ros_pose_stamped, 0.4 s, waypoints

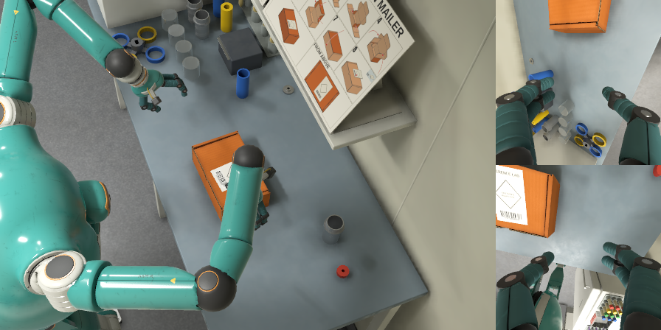R 496 -177 203, 0 -1 -100, 25 -97 1, 73, tips 0 -46 145, 12 45 147, -12 44 147. L 456 237 192, 50 -1 -87, -87 1 -50, 72, tips 0 45 145, 12 -44 146, -12 -44 147. Base. Camera 117 -855 1662, 26 46 -85, 90 -43 4
right_pose: {position: {x: 0.4961, y: -0.1771, z: 0.2028}, orientation: {x: 0.992, y: 0.126, z: -0.001, w: 0.004}}
right_gripper: {position: 0.0728}
right_thumb: {thumb_x: 0.0000, thumb_y: -0.0457, thumb_z: 0.1455}
right_index: {index_x: 0.0115, index_y: 0.0446, index_z: 0.1469}
right_middle: {middle_x: -0.0115, middle_y: 0.0439, middle_z: 0.1469}
left_pose: {position: {x: 0.4559, y: 0.2375, z: 0.1923}, orientation: {x: -0.678, y: 0.688, z: -0.185, w: 0.179}}
left_gripper: {position: 0.0721}
left_thumb: {thumb_x: 0.0000, thumb_y: 0.0452, thumb_z: 0.1453}
left_index: {index_x: 0.0115, index_y: -0.0439, index_z: 0.1465}
left_middle: {middle_x: -0.0115, middle_y: -0.0441, middle_z: 0.1467}
base: {forward: 0.0000, left: 0.0000, turn_left: 0.000}

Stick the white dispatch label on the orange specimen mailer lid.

right_pose: {position: {x: 0.4950, y: -0.1856, z: 0.2061}, orientation: {x: 0.992, y: 0.127, z: -0.004, w: 0.005}}
right_gripper: {position: 0.0730}
right_thumb: {thumb_x: 0.0000, thumb_y: -0.0456, thumb_z: 0.1458}
right_index: {index_x: 0.0115, index_y: 0.0443, index_z: 0.1468}
right_middle: {middle_x: -0.0115, middle_y: 0.0441, middle_z: 0.1469}
left_pose: {position: {x: 0.4559, y: 0.2376, z: 0.1915}, orientation: {x: -0.678, y: 0.688, z: -0.184, w: 0.179}}
left_gripper: {position: 0.0727}
left_thumb: {thumb_x: 0.0000, thumb_y: 0.0455, thumb_z: 0.1453}
left_index: {index_x: 0.0115, index_y: -0.0445, index_z: 0.1464}
left_middle: {middle_x: -0.0115, middle_y: -0.0445, middle_z: 0.1467}
base: {forward: -0.0001, left: -0.0001, turn_left: 0.000}
